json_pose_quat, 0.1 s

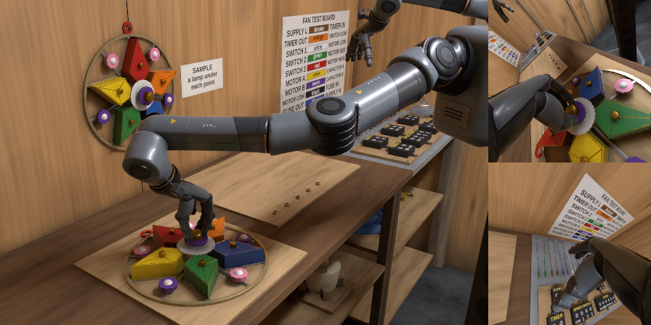R 604 52 343, 0 0 -100, 100 0 0, 96, tips 17 -13 122, 29 106 123, 6 107 125, -18 107 121. L 101 726 83, 0 1 -100, -49 87 1, 18, tips 16 -29 123, 25 -64 124, 6 -63 124, -14 -42 56. Base. Camera -774 895 586, 89 -28 -36, -30 -95 0
{"right": {"position": [0.604, 0.052, 0.343], "rotation": [0.000, 0.707, 0.707, 0.001], "gripper": 0.096, "thumb": [0.017, -0.013, 0.122], "index": [0.029, 0.106, 0.123], "middle": [0.006, 0.107, 0.125], "ring": [-0.018, 0.107, 0.121]}, "left": {"position": [0.101, 0.726, 0.083], "rotation": [0.002, -0.255, 0.967, 0.004], "gripper": 0.018, "thumb": [0.016, -0.029, 0.123], "index": [0.025, -0.064, 0.124], "middle": [0.006, -0.063, 0.124], "ring": [-0.014, -0.042, 0.056]}, "base": [0.000, 0.000, 0.000]}

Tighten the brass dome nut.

{"right": {"position": [0.604, 0.053, 0.343], "rotation": [0.000, 0.707, 0.707, 0.000]}, "left": {"position": [0.100, 0.728, 0.082], "rotation": [-0.003, -0.110, 0.994, 0.005], "gripper": 0.003, "thumb": [0.019, -0.062, 0.109], "index": [0.024, -0.046, 0.118], "middle": [0.006, -0.047, 0.117]}}
